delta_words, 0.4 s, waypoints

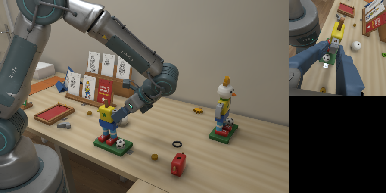R -98 423 744, -61 68 40, 54 -1 84, 28. Camera 1329, -1 43 90, 100 3 0

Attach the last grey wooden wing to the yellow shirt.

R right 13 up 30 near 6 tipaway 2 ccw 6 tipright 9
